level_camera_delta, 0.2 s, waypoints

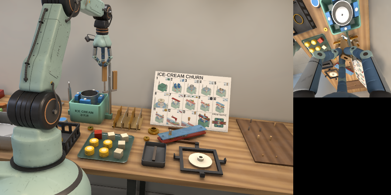R -206 353 1251, 0 100 0, 81 0 59, 7, tips 0 -9 145, 11 7 145, -11 6 146. Base. Camera 679, 2 39 92, 100 -5 0

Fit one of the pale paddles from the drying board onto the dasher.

R500529499500500500493t500502499i485498493m515497492 B500500500
